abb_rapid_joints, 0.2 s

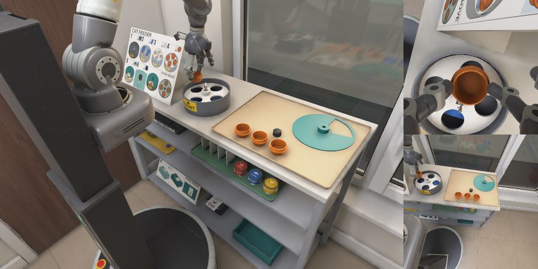R joints -5 28 3 114 2 45 -28, 537 110 150, -3 17 -99, 97 23 1, 49, tips 0 -38 176, 30 95 176, 0 35 178, -30 107 171. Torso joints 825. Base. Camera -212 -649 649, 54 56 -63, 66 -75 -9
MoveAbsJ [-5.0,28.5,3.0,114.2,1.9,44.6,-28.3], vmax, fine, tool0;
g_MoveTo 49.0;
Set_thumb [0.0,-37.7,175.7];
Set_index [30.3,94.6,176.3];
Set_middle [0.0,34.6,178.1];
Set_ring [-30.3,106.7,171.1];
Set_torso [824.6];
Set_base [0.0,0.0,0.0];

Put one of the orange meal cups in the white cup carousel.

MoveAbsJ [-4.5,31.1,3.9,114.1,3.5,41.3,-29.2], vmax, fine, tool0;
g_MoveTo 33.8;
Set_thumb [0.0,-27.4,173.6];
Set_index [30.3,95.5,176.4];
Set_middle [0.0,17.6,174.1];
Set_ring [-30.3,106.5,171.2];
Set_base [0.1,0.0,0.0];
